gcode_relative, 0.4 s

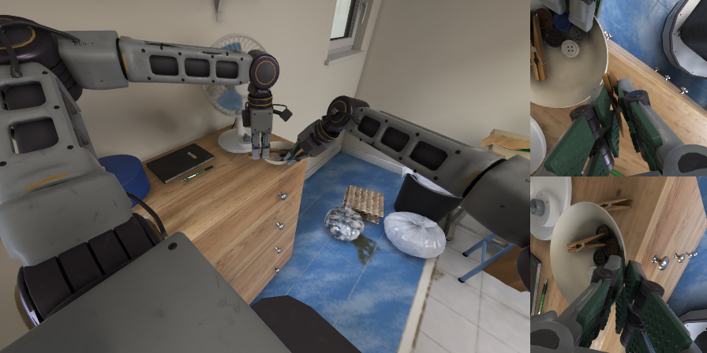R 554 366 81, -2 60 -80, 3 -80 -60, 6. L 462 426 118, 0 1 -100, -63 -77 -1, 11. Camera 88 62 454, 56 52 -64, 68 -74 0

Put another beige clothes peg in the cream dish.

T1 G91 G1 X0.3 Y-0.3 Z-0.2 A0.0 B0.0 C0.0 S0.0
T2 G91 G1 X60.5 Y-4.8 Z-1.5 A0.1 B0.0 C-14.8 S0.5
